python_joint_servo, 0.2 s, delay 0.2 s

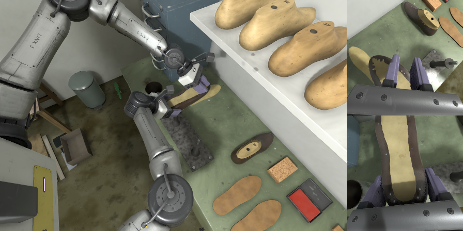R joints 80 -16 -99 79 -149 83 93, 512 241 1041, 75 12 -65, 16 -99 1, 70. L joints -57 144 30 94 -29 10 -36, 647 234 1108, 53 -47 -71, -66 -75 0, 24. Torso joints 571. Base. Camera 398 -128 1645, 15 46 -87, 93 -36 -3
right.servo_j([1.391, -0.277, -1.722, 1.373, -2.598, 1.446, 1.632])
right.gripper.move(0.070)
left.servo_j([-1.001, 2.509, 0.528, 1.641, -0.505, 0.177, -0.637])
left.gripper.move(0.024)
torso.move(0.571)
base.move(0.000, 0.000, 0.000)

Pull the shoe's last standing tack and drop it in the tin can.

right.servo_j([1.387, -0.277, -1.724, 1.330, -2.604, 1.413, 1.619])
right.gripper.move(0.058)
left.servo_j([-1.013, 2.506, 0.535, 1.631, -0.506, 0.177, -0.642])
left.gripper.move(0.015)
